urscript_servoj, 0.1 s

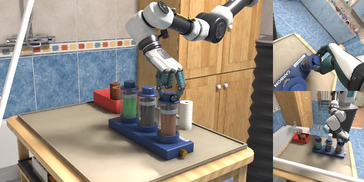R joints 53 17 52 49 -103 -82, 580 -291 989, 0 0 -100, 17 98 0, 34, tips 14 21 124, 24 70 125, 5 69 125, -10 43 56, -22 41 51. Torso joints 447. Base. Camera 1429 112 1244, -83 -50 -25, -52 85 0
servoj([0.9210, 0.3039, 0.9019, 0.8508, -1.7927, -1.4234])
rq_move(165)
set_thumb([0.014, 0.021, 0.124])
set_index([0.024, 0.070, 0.125])
set_middle([0.005, 0.069, 0.125])
set_ring([-0.010, 0.043, 0.056])
set_little([-0.022, 0.041, 0.051])
set_torso([0.447])
set_base([0.000, 0.000, 0.0000])

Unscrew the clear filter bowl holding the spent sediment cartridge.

servoj([0.7592, 0.3317, 1.1812, 0.8586, -1.6750, -1.0646])
rq_move(135)
set_thumb([0.015, 0.014, 0.124])
set_index([0.023, 0.078, 0.125])
set_middle([0.005, 0.078, 0.125])
set_ring([-0.010, 0.042, 0.058])
set_little([-0.022, 0.040, 0.052])
set_base([0.000, 0.000, -0.0002])
